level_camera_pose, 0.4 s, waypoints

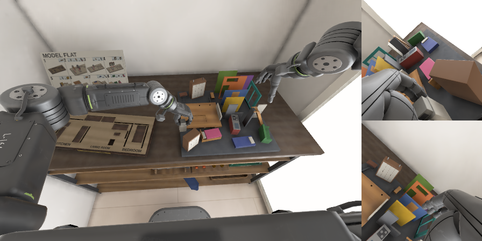R 285 297 364, 0 100 0, -6 0 100, 81, tips 13 -10 103, 18 89 104, 3 90 105, -11 90 102, -24 88 86. L 10 480 357, 0 100 0, -99 0 -14, 26, tips 13 -19 104, 19 -58 105, 5 -57 105, -8 -35 47, -18 -34 43. Base. Camera 588, 0 79 61, 100 0 0
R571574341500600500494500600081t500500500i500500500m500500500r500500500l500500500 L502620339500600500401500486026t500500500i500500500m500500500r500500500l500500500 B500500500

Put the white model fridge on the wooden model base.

L484617340500600497412499453011t501483495i499508498m499510497r499499500
